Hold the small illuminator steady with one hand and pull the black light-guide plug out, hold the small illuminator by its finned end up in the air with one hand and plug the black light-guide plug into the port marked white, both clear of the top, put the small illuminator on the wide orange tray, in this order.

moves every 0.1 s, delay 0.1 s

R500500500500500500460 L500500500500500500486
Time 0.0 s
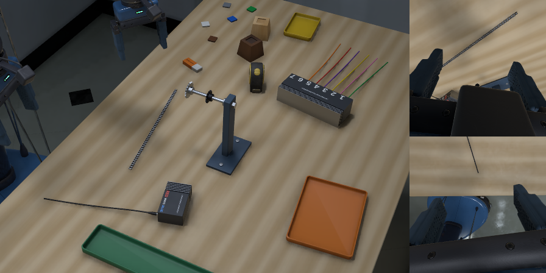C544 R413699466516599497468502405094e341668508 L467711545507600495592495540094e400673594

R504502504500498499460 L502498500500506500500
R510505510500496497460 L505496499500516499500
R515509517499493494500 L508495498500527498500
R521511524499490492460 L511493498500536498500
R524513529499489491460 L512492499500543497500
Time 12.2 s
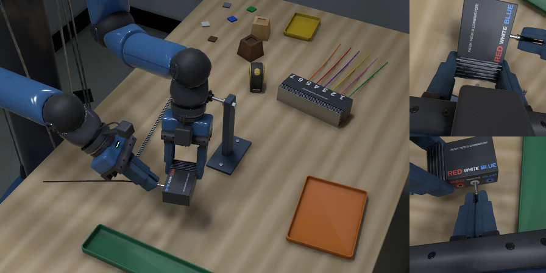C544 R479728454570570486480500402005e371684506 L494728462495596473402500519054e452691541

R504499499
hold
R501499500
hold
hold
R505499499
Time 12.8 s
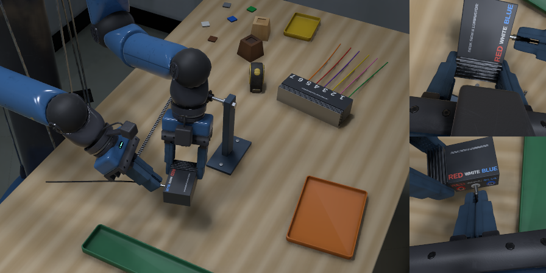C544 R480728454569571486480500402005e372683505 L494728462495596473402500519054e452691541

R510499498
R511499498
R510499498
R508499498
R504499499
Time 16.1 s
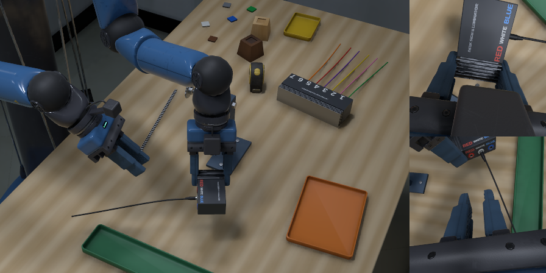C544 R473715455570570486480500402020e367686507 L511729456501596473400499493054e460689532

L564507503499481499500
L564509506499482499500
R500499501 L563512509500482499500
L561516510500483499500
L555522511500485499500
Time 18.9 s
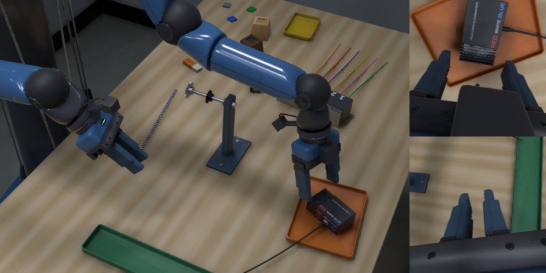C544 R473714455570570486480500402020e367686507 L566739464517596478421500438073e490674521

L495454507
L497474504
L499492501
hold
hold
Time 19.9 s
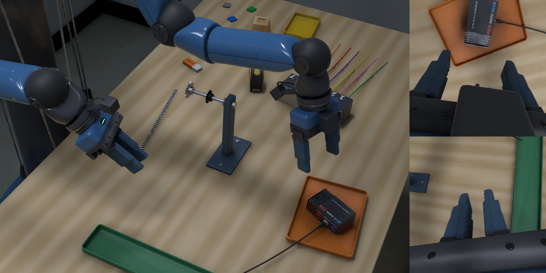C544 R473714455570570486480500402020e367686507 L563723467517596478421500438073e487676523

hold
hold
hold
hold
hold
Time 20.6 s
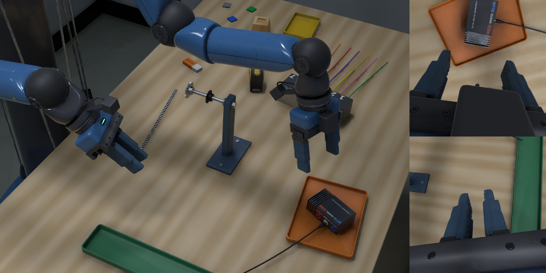C544 R473714455570570486480500402020e367686507 L563723467517596478421500438073e487677523

done
